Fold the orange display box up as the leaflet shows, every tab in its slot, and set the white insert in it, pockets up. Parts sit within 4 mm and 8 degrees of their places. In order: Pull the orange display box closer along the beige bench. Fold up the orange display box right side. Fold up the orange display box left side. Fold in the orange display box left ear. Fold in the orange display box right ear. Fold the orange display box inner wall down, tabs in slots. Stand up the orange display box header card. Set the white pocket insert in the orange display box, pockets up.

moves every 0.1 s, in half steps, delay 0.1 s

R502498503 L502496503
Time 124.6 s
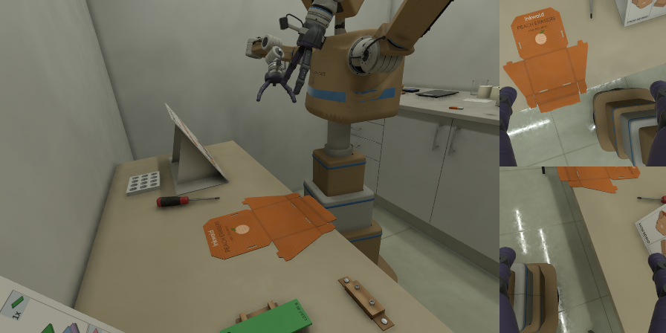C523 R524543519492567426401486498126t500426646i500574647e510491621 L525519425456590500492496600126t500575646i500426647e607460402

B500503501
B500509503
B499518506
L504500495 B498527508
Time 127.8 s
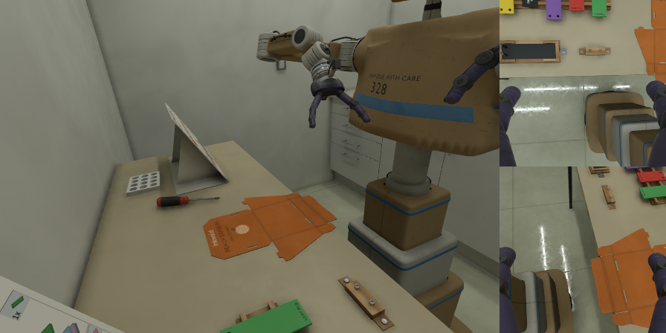C523 R555544416508565424400503492126t500426646i500574647e521494514 L576520324456589493461487591118t500567647i500433647e661462318

R479520495491564421500 L503518483536446509500t500493500i500511500
R479520495489562419500 L501520484537444508500t500494500i500511500
R479520495488560418500e510556532 L501520487539446507500t500495500i500511500
R479520495489558419500 L499520488539448507500t500494500i500511500
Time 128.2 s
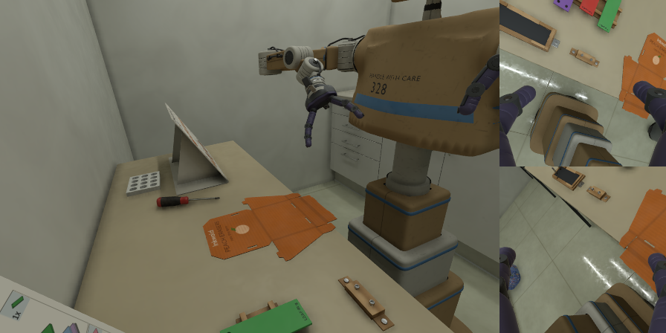C523 R550549413507555417427560533126t500426646i500574647e521507521 L576525320451587499430461560094t500557646i500447647e664471312

R480518497489556419500 L499522491541448505500t500493500i500511500
R480518497490556416500 L498524494541448503500t500492500i500511500
R479520495488556413500 L498524494541448503500t500492500i500512500
R479520495488554413500 L497526495543448502500t500492500i500512500
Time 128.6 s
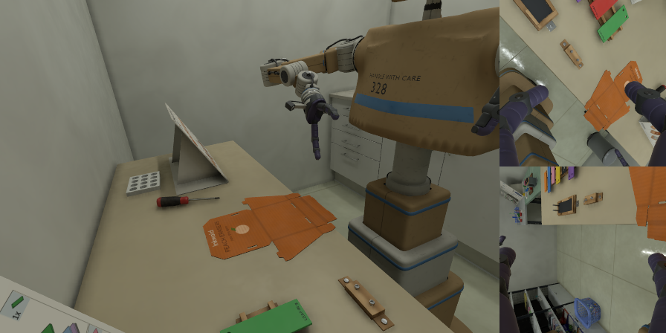C523 R544554412501546411504589546126t500426646i500574647e524521527 L575531317446584507417445509069t500547646i500461647e665485305

R479520495486554414500 L494528499544450500500t500492500i500512500e500548486
R479518495486552414500 L494528502543452499500t500493500i500511500e500542490
R482518496484550416500 L493528505543452499500t500489500i500506500e497544492
R482518496483550414500 L493528507544452496500t500488500i500504500e503536493
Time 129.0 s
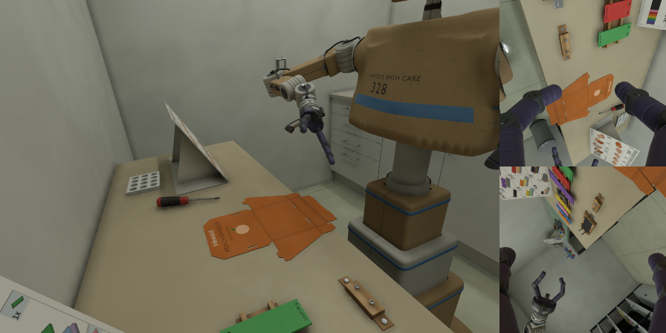C523 R539558410492539408572566522126t500426646i500574647e527530529 L573537317442580514423451460046t500537647i500474647e665497302

R481518494482552412500 L493528510545452495500t500488500e511510502
R481518494481550415500 L493530510545454495500t500497499i500507498e517494507
R480518497479550415500 L492530513547454494500t500492497i500516495
R480520497476550414500e514536492 L492532516549454492500t500497500i500499500
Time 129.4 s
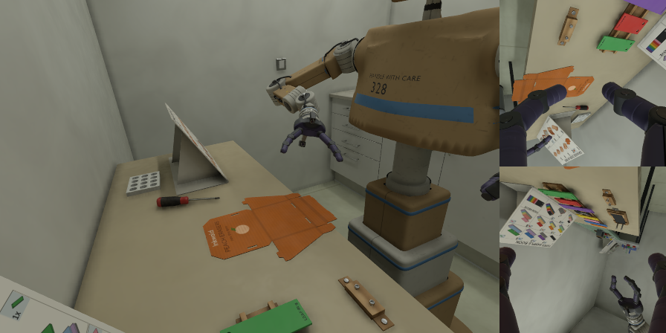C523 R535562408483536408598515487126t500426646i500574647e530537528 L571543319439577520440472425032t500528646i500478646e667497303

R481518494475548417500e512536486 L488532518547456491500
R481518494474550415500e516540484 L486532522548456488500t500501501i500492502
R481518494473550416500 L487530524550456487500
R481518494471550418500 L487530526550458487500
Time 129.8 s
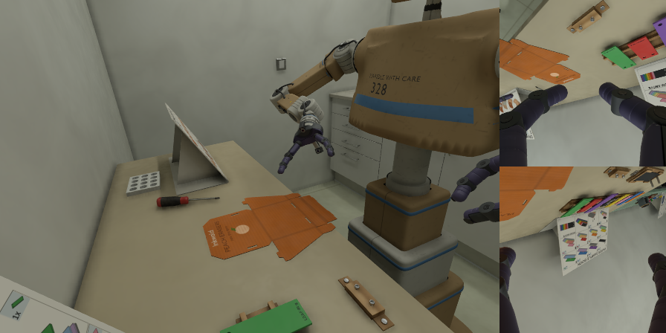C523 R530567406471534411575450457126t500426646i500574647e533545526 L568551323438573527468507405031t500524646i500477646e667499303

R482518496468552417500 L486530529548458485500
R481518494467552418500 L486530532549460482500
R481518494464552422500 L487530534549460482500
R481518494463554423500e531544468 L487530536549460480500
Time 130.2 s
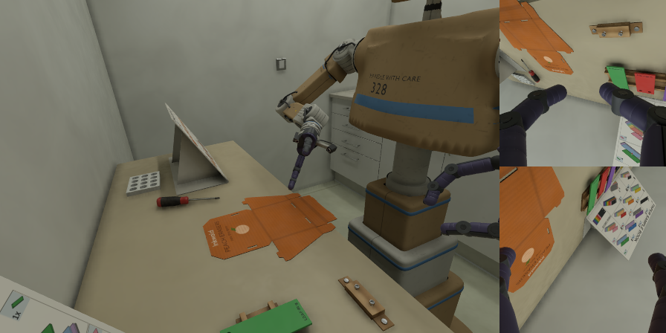C523 R525572404460536416510411457126t500426646i500574647e538554522 L564558329436569534501545411031t500525646i500477646e665503301

R481516494461554425500 L486530539548462478500
R480516492460556426500 L486530542549462475500
R480518492459558428500 L487530541548462474500
R480518492456560428500e549546445 L490530544548462474500
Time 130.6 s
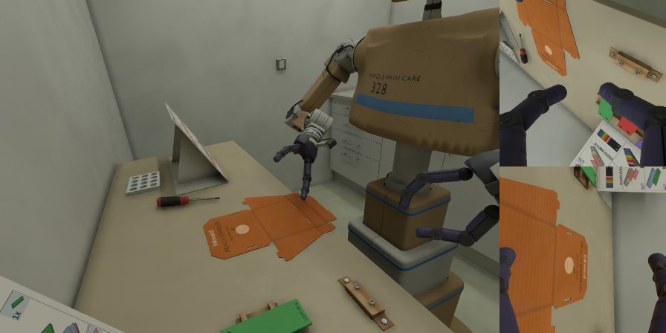C523 R520576403448540424446416492126t500426646i500574647e546564514 L561565337437566541534570438031t500525646i500477646e660510300

R478516493456560431500e548538439 L491528546546464472500
R478516493454564435500e552534429 L492530547547464469500
R478518493452566436500e552526421 L492530547546462468500
R477518492452568439500e547516415 L493530549543462464500
